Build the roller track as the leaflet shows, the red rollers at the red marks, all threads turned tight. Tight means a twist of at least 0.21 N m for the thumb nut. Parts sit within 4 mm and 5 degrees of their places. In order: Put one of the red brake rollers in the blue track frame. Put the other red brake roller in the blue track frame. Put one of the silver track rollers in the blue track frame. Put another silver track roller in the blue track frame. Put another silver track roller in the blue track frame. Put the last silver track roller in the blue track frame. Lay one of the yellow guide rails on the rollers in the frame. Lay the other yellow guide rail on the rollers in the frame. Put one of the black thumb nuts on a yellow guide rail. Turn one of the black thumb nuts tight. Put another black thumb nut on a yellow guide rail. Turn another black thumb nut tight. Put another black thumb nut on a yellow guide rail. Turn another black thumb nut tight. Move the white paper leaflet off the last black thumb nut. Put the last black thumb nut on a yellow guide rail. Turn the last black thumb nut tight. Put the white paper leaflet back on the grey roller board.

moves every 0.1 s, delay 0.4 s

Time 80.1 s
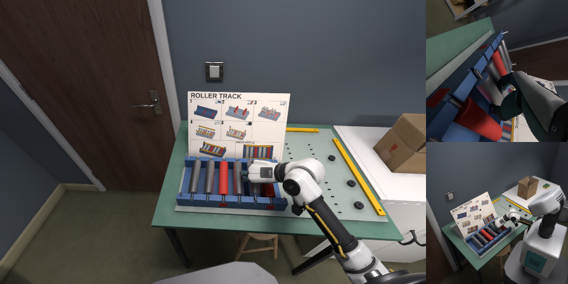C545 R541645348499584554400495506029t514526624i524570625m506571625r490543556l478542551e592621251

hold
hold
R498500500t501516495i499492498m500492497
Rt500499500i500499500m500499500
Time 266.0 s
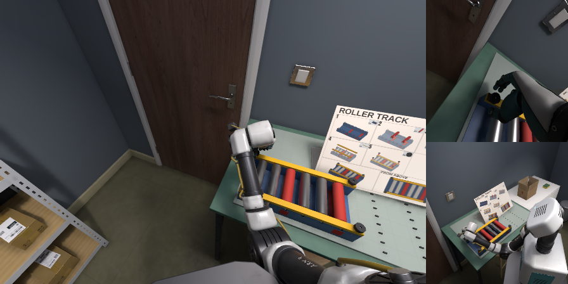C545 R548639376500600500547500588043t514519624i524575625m506578625r490541562l478540556e538626282

R500498499500460500500r500499501
R500498499500459501500
R499498499500459501500r500500501
R499498499500459501500r500500501l500501501
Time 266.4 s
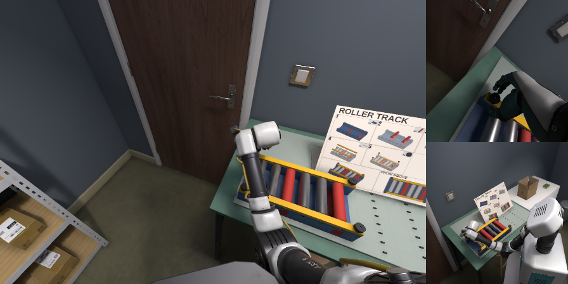C545 R548639376500600500528500596040t515519625i524574625m506574626r490541564l479539558e543627281

R499498499500460500500
R499498499500460500500
R499498499500463501500
R500498499500476501500
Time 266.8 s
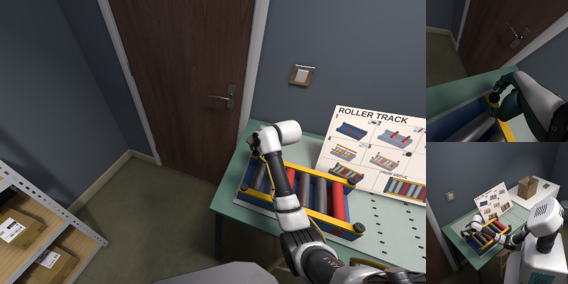C545 R548639376500600500471501596040t515519625i524574625m506574626r490540565l479538559e560625282

R500498499500490501500
hold
hold
hold
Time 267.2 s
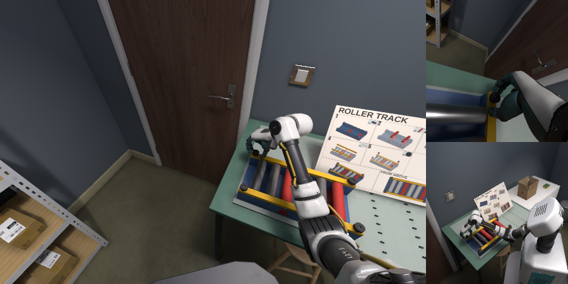C545 R548639376501600500425501566040t515519625i524574625m506574626r490540566l478539560e570619288

Rt500513500i500488500m500488500
hold
Rt500513500i500487500m500487500
Rt500502499i499497499m500499499
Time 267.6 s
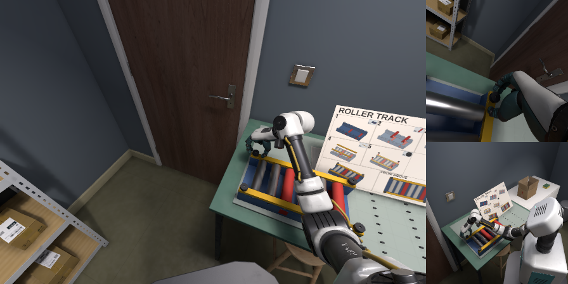C545 R548639376500600500419500559040t515519625i524574625m506574626r490540566l478539560e571617289

Rt501512495i498493497m500495496r500500498l500500498
R500499498t503524490i498488495m499490494r500500497l501500497
Rt503529488i498484495m499487494
Rt503527489r500500497l501501497
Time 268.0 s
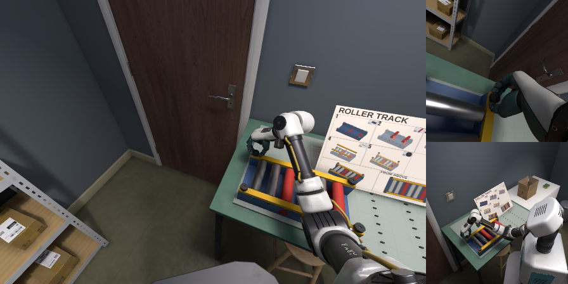C545 R548639376500600500419500559021t515529625i524566626m506565626r490540566l478539560e571617289

R499497499501506500500t503527489i497483494m500486494r500500497
R499497499501517500500t504527489l500500498
R498497498500526500500i497483494r500500497l500500498
R499497498500530499500
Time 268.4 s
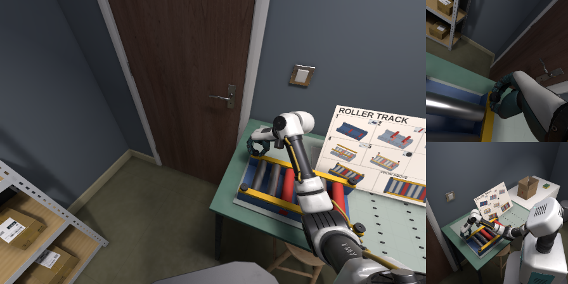C545 R548640376500600499419500559019t515531624i524566625m506564625r490540564l479539558e571617289

R499497499500530499500t508528489m499485494r500501497l500501498
R500497499500530499500
R500497499500529500500t514528489i497487496m499483493r500501498l500501498
R500497499500530500500
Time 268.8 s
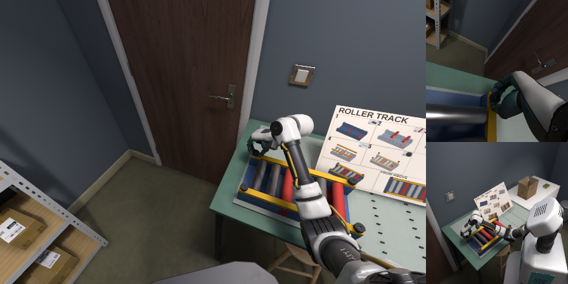C545 R548640376499600500433500574018t511532623i524565625m507565625r490540561l479540555e570620286

R500497499500524499500t517527489i496487495m499484493r500501498l500501498
R500497499500513499500t519527489i496486495
Rt522527489
R501497498500501499500t523527489r499501499
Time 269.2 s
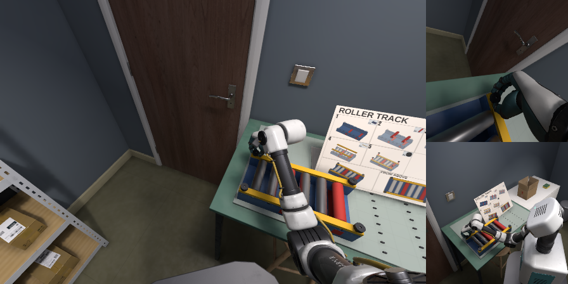C545 R548640376499600500469500595016t506533623i525563625m507565625r490541558l478541553e561625282

R500497498t524528488i496486495
Rt521527488i496483494m499489495
Rt513521492i497486495m499495498
Rt504507499i499495499m500499500
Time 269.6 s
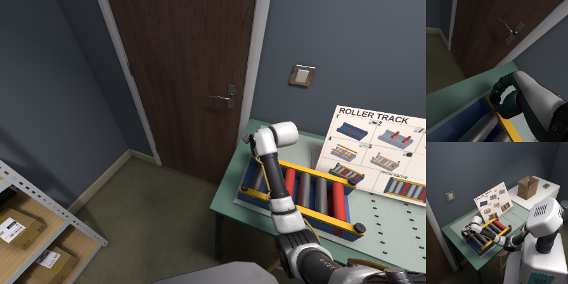C545 R548640376499600500490500599015t504533622i525563625m507564625r490542556l478542551e555627281

Rt499499500i501500500m500502500
Rt500497500i500503500m501504500
Rt501495500i500505500m501505500
Rt505486501i500512500m501514501r500499504l501498504
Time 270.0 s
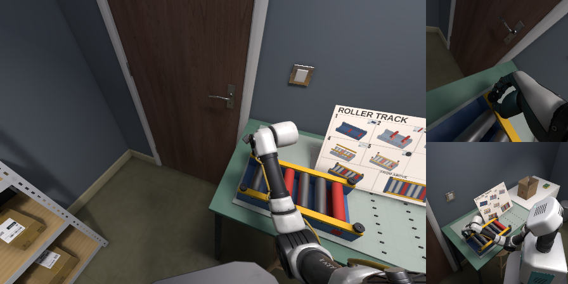C545 R548639376500600500490500599013t510534623i524565626m506558623r490543556l478542551e554627281

Rt506485501i499510499m500516501l500499503
Rt505491501i499504500m500515501r500498507l501498506
Ri499499500m500504501l500499503
Rt502501500m500499500r500500504l500500503
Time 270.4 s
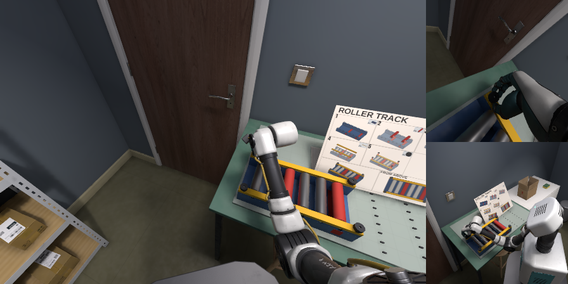C545 R548639376500600500490500600020t508531623i525568626m506562623r490543556l478542551e554627281

R500497499m500496500r500500502l500500502
R499488499t501500500i500499500m500498500r500500502
R501477500r500500502
R509470505499502496500r500500502l501500501
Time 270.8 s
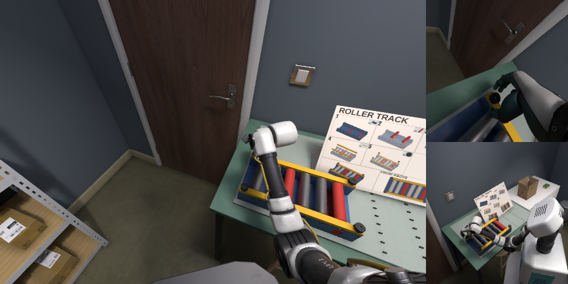C545 R548639376500600500490500600044t514518624i524576626m507579625r490540562l478540556e554627281

R520468511498504493500
R531471518498505490500
R539474522497506488500l500499501
R543474523497506487500
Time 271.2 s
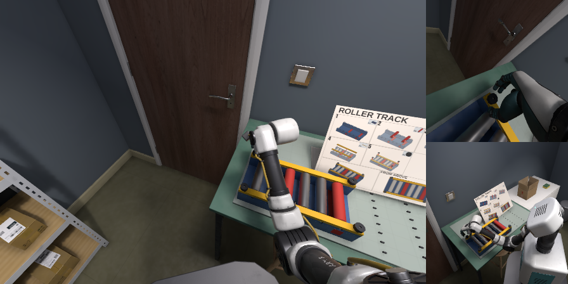C545 R548635376500600500490500599041t515519624i524575626m507575625r490540565l478540558e555626283

R542472522497505487500
R541470519497504488500
R540468516497504490500
R540466513498504491500
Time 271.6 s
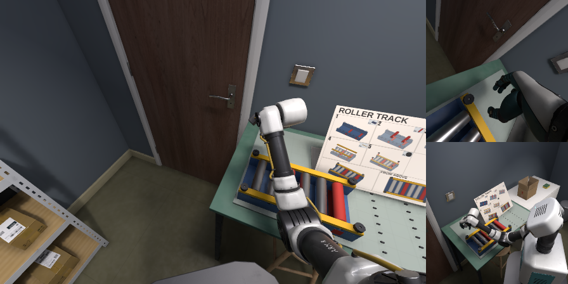C545 R561624383512599496497504600041t515519624i524575626m507575625r490540566l479540559e557618294

R541464511498504491500
R541463508498503493500
R541462506497503494500
R541463503497502494500
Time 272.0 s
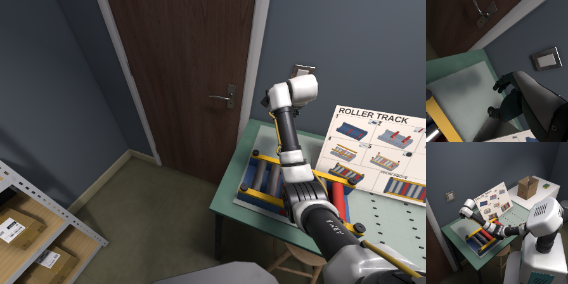C545 R579612391527596490505509599041t515519624i524575626m507575625r490540566l478539560e561606306

R542464500498502495500
R544466496499503495500
R546468494499503496500
R548474491498503496500
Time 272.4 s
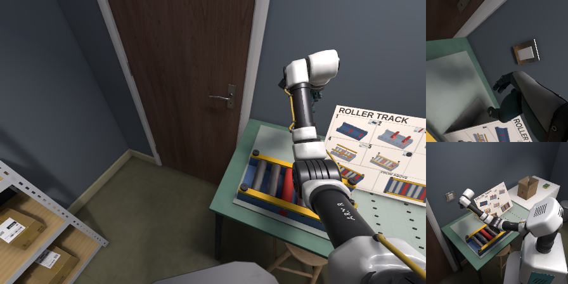C545 R597598395536592484511513599041t515519624i524575626m507575625r490540566l478539560e565593314

R551479489499504495500
R551488487499505494500
R552495486499505494500
R551502484499505493500
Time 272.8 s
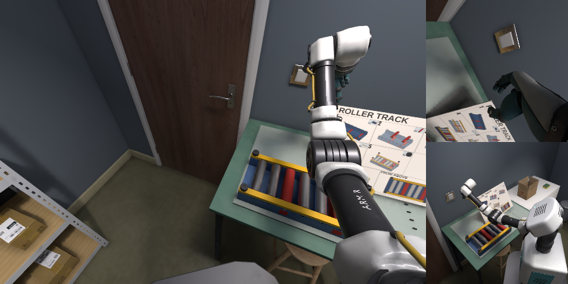C545 R615585394541589480515515598041t515519624i524575626m507575625r490540566l478539560e572580318

R551507483500505492500
R550511482499505491500
R548512481499505490500
R542512481499504491500
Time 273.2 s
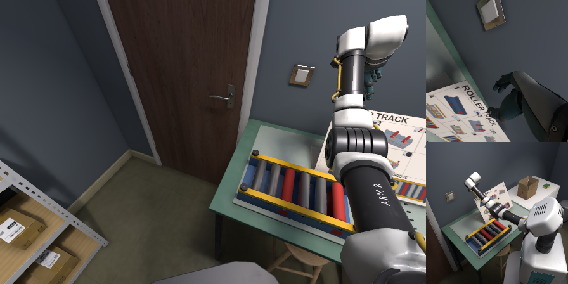C545 R637580389546585475522516596041t515519624i524575626m507575625r490540566l478539560e579571317

R535510483499503492500
R519505489499502495500
R505500495
hold
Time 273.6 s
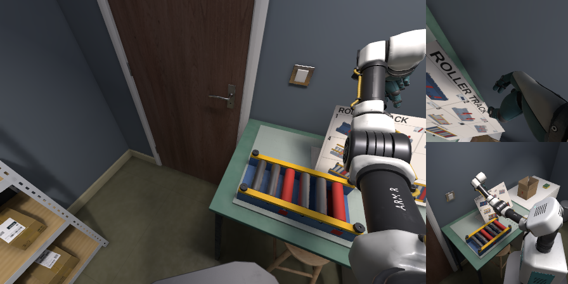C545 R656583384552580471530515594041t515519624i524575626m507575625r490540566l478539560e587571313

hold
hold
hold
R498497497
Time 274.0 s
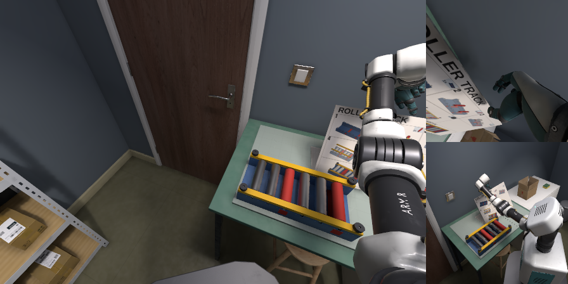C545 R668587378558575467535513593041t515519624i524575626m507575625r490540566l478539560e590572310

hold
hold
hold
R497505494t500504500i500495500m500496500
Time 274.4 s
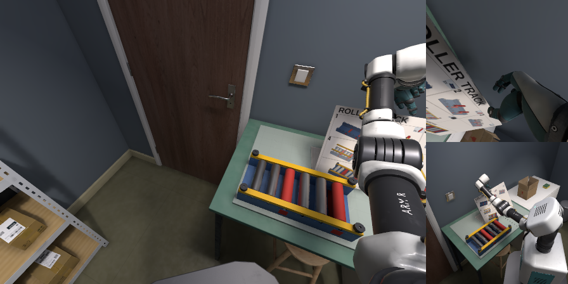C545 R668587378558574467535513593041t515519624i524575626m507575625r490540566l478539560e590573310

R495511490
R495515487501500499500t500504500m500495500
R496514487m500499500
R495515487t501510498i499494499m500496499r500500498l501501498
R496513489t500503500i500497500m500499500r500500499l501500500
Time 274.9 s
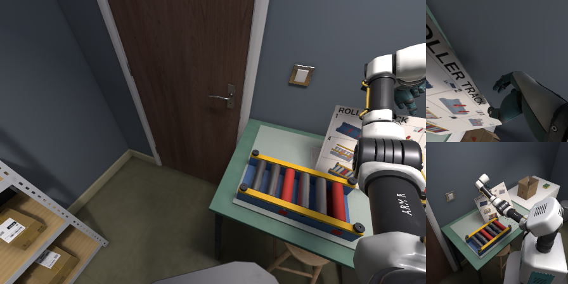C545 R667588378558574467535513593040t515519624i524574626m507575625r490540566l478539560e591574309

R496508493t501509498i499495499m500495499r500500498l501501498
R498502496t499496501i500503500m500501501r500500501l500500501
hold
Rm500502501
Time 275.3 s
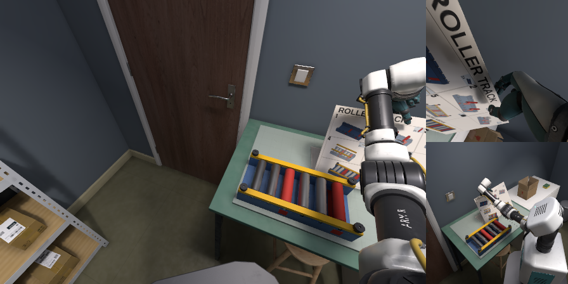C545 R666595374559574468535512593031t515524624i524569625m507570625r490540566l478539559e596584301

hold
hold
Rt500505500i500496500m500495500
hold
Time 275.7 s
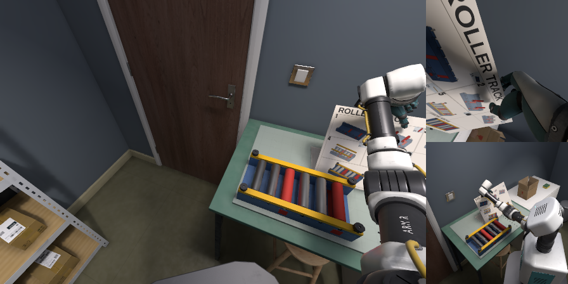C545 R665597372559574468535512593027t515526624i523568625m507569625r490540566l479539559e597586299

Rm500495500
Rt500504500i500496500m500495500
Rt500504500i500496500m500495500
Ri500496500m500495500
Rt500504500i500496500m500494500
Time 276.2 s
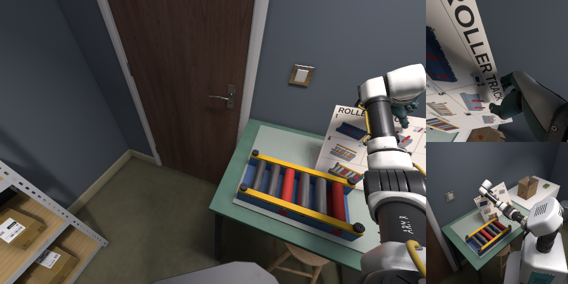C545 R665597372559574468535512593022t515528624i523566625m507565625r490540566l478539559e597586299

Rt500504500i500496500m500494500
Rt500504500i500496500m500494500
Rt500504500i500495500m500499499
Rt500504500i500495500
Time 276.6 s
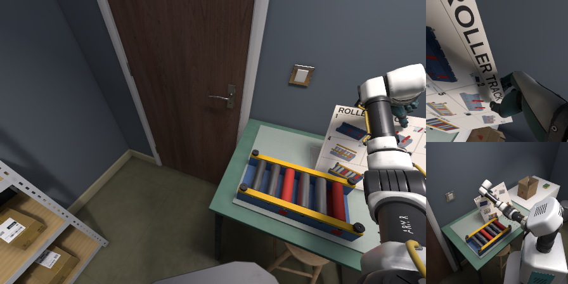C545 R665597372559574468535512593013t515532624i523562625m507560626r490540566l478539559e597586299

Rt500499500i500495500
Ri500495500
Rt500505498i500498499m499496498
Rt501516495i499495497m499492497r500500497l500500498
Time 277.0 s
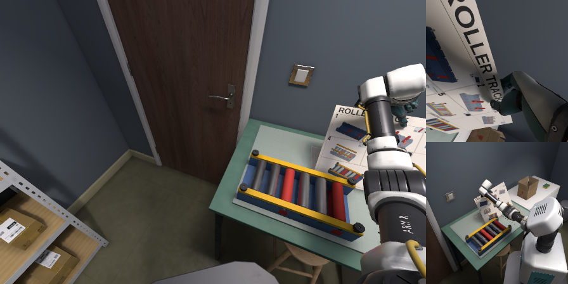C545 R665597372559574468535512593005t515536624i523557625m507555626r490540566l478539559e597586299

Rt503525490i498492495m499488494l501500497
R498497497t503524490i497491495m499488494r500500497
R497494493500500500500t503521491i497490496m499487494r500500497l501501497
R495491488499500501500m499487493r500500497
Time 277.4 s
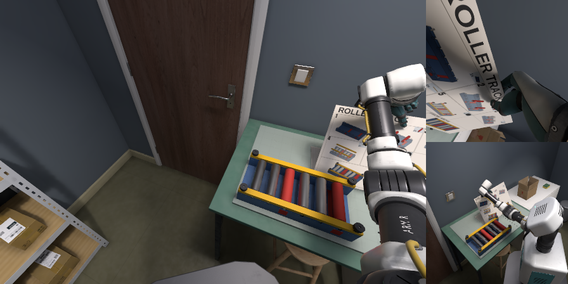C545 R665597372559574468535512593002t515537624i523552625m506556625r490540566l478539559e597586299

R494489484498500501500l500500498
R493488483497500501500r500500497l500500498
R492488481497500501500
R491488478497501501500m498489494r500501497l500501498
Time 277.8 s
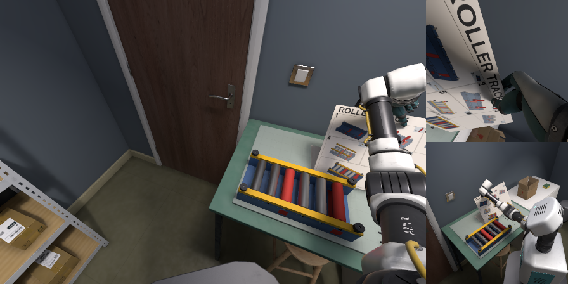C545 R665597371559574467535513593000t514541623i522552624m506556625r490540562l479540556e598586297

R491489476497501502500
R491489477496501502500
R493487483497501501500t502522490m498490495r500501498l500501498
R495485492498502501500
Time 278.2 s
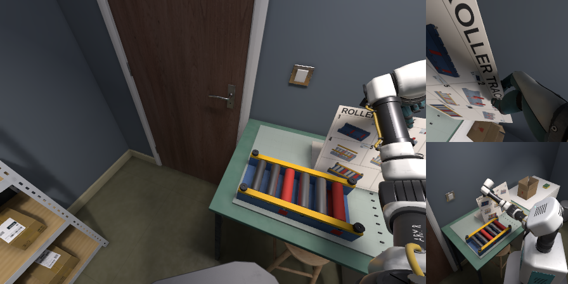C545 R662593364558574465535517592000t515540623i522552625m508554624r490540559l479540553e603586292

R497484502
R495485510m498491496r500502499
R483489514
R470494515
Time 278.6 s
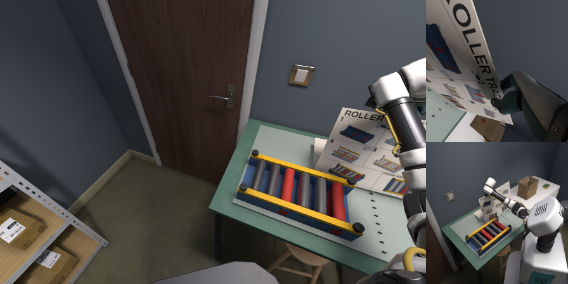C545 R659589357556573461536521591000t516540624i522552625m508553624r490541557l478541551e609583285

R462498515
R462498514500501500500
R462498514
R463498514
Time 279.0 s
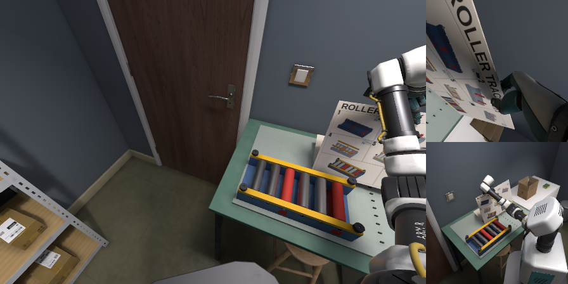C545 R655585361555574460537522590000t516540624i522553625m507552624r490543556l478542551e603584293

R462499514t500522490m499492495
R463499514
R462499514500499501500
R463498514
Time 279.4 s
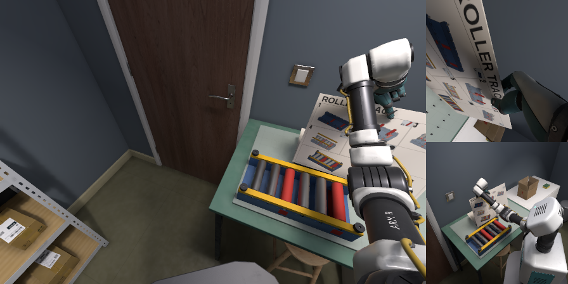C545 R640585367554574459537522590000t516540624i522553625m506553624r490543555l478542551e591588303

R463498514
R462498514
R462499514
R463499513
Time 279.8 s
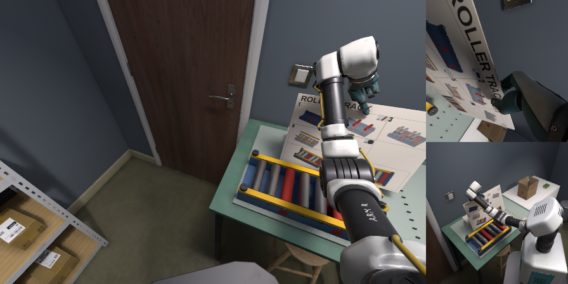C545 R625586374554574460536523590000t516540623i522553625m506553624r490543555l478542551e579590310

R467500510
R473502505
R483504497501500501500
R491506491
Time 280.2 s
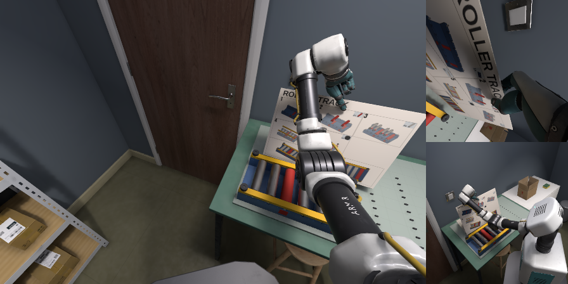C545 R611586380554574460536523590000t516540623i522553625m506553624r490543555l478542551e566589315

R496507490
R497507493t499521490m499492496
R500507503501501499500
R503505513503500499500
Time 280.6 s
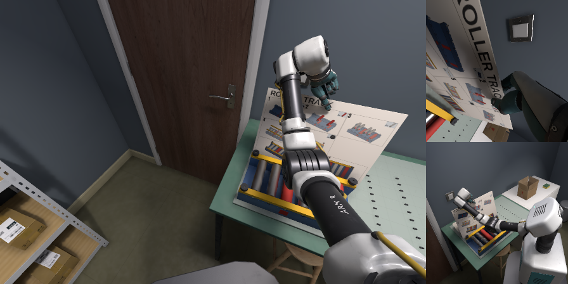C545 R601588382553575460536522591000t516540623i522553625m506553624r490543555l478542551e558590317

R506504519503500498500
R507504518503500498500
R506504517503500499500
R505504514503500499500
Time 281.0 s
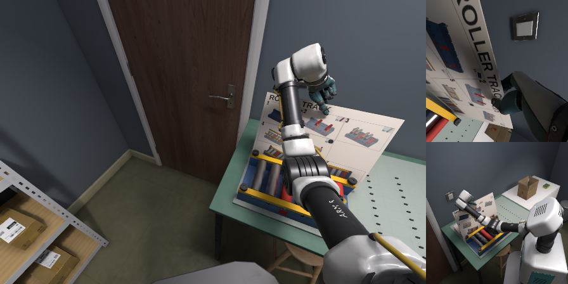C545 R601592382553575461537521590000t515540623i522553625m506553624r490543555l478542551e558594315

R504504512
R503503510502500499500
R503503509
R503503508502500499500
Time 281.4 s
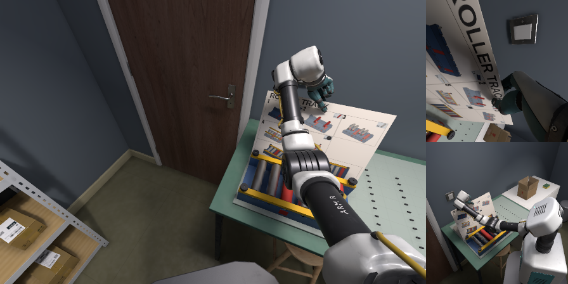C545 R604595390555576464537517591000t514541623i522552625m505554625r490543555l478542551e558590317

R503503508502500499500
R502502507502499499500t502520491i499490495m500488494
R501501504
R500499500501500500500
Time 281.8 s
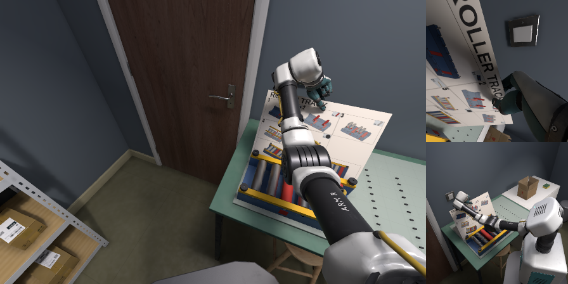C545 R606597394555576465538515591000t513541623i522552625m506555625r490543555l478542551e557587318

hold
Ri498492496
hold
Rt501510496i499496498m499494497
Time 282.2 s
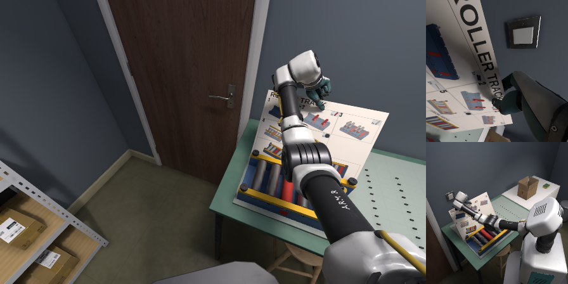C545 R607598398556576467537513592000t514541623i523552624m507555625r490543555l478542551e557586319

Rt500499500i500499500m500499500
Rt500498500i500502500m500502500
Rt500496500i500504500m500504500
Rt500489500i501511500m500510499r500499502l500499501
Rt501483501i502519500m500516499r500496504l501498505
Rt501486501i499518500m499515499r500499505l500499504
Rt501492501i499509501m499507500r500499503l501498504
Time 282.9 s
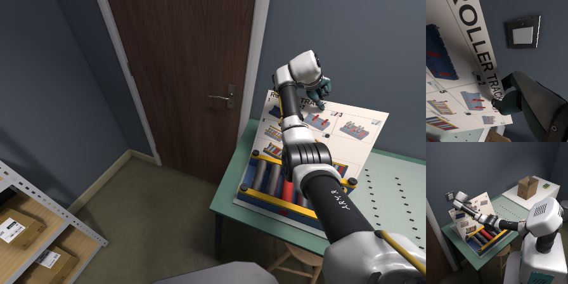C545 R607598397556576467537513592000t514540623i524553625m507556626r490543555l478542551e557586319

Rm499500501r500500506l500499504
Ri500498501l501499504
R500494500r500499505l500501503
R501488503m500499500l501500502
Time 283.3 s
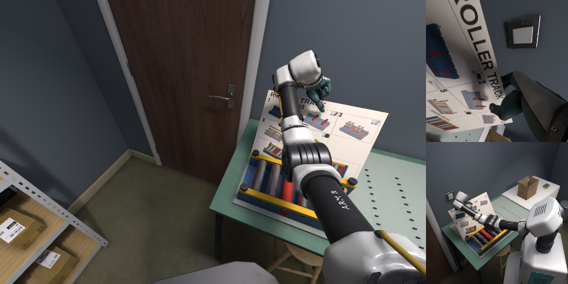C545 R607598397556576467537513592031t515525624i525570625m507572625r490541559l478540554e557586319

R502482506l500500501
R502480506
R502480506
R502481506
